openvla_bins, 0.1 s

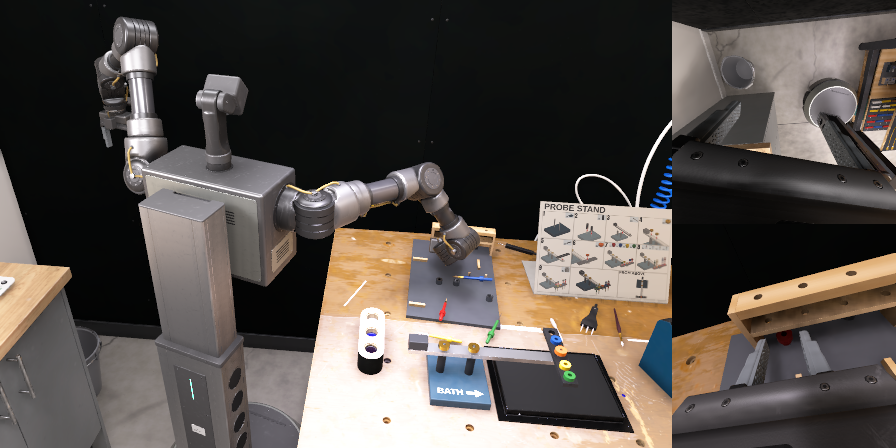R 384 69 1900, 15 -7 99, 98 11 -14, 42. L -731 -267 1850, -2 86 51, 92 22 -32, 110. Base. Camera 1083, 2 -86 -51

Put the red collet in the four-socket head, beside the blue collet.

128 128 133 128 128 128 97 128 128 128 128 128 128 255 128 128 128
